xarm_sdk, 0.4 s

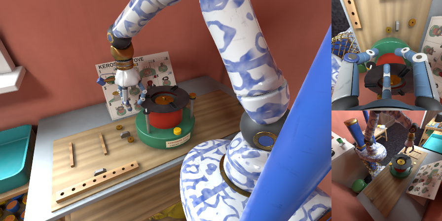R 472 198 992, 0 -1 -100, 82 -57 0, 43, tips 0 -29 147, 25 14 147, -25 15 146. Base. Camera -107 336 1366, 73 -36 -58, -46 -89 -3
arm.set_servo_cartesian([471.8, 198.4, 991.9, 179.9, 0.5, 55.6])
arm.set_gripper_position(255)
arm.move_thumb(0.0, -29.5, 146.6)
arm.move_index(25.0, 14.4, 146.8)
arm.move_middle(-25.4, 14.9, 146.5)
base.move(0.0, 0.0, 0.0)

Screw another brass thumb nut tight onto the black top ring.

arm.set_servo_cartesian([483.0, 240.0, 912.2, 180.1, 0.1, 96.3])
arm.set_gripper_position(257)
arm.move_thumb(0.0, -29.1, 146.9)
arm.move_index(24.6, 14.4, 146.1)
arm.move_middle(-25.8, 14.9, 147.0)
base.move(0.0, 0.1, 0.0)
